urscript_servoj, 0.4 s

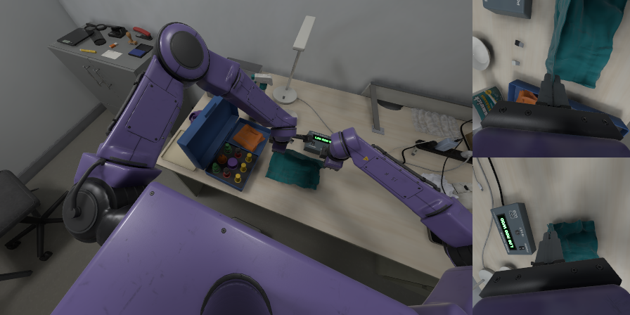R joints 70 46 97 106 22 107 115, 523 -195 115, 25 -18 -95, -97 -6 -25, 2. L joints 115 6 43 96 88 43 -16, 516 2 102, 26 -12 -96, -96 -6 -26, 6. Torso joints 750. Base. Head 25 62. Camera 108 27 697, 43 20 -88, 42 -91 0
servoj([1.2217, 0.7984, 1.6853, 1.8568, 0.3925, 1.8678, 2.0113]) # right
rq_move(250) # right
servoj([2.0026, 0.0977, 0.7500, 1.6716, 1.5349, 0.7481, -0.2795]) # left
rq_move(240) # left
set_torso([0.750])
set_base([0.000, 0.000, 0.0000])
set_head([0.4347, 1.0822])

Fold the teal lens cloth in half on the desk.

servoj([1.0737, 0.9234, 1.6231, 2.1042, 0.0797, 1.7150, 2.3156]) # right
rq_move(251) # right
servoj([2.0507, -0.0576, 0.6297, 1.8851, 0.8551, 0.7173, 0.5304]) # left
rq_move(255) # left
set_torso([0.751])
set_base([0.000, 0.000, 0.0001])
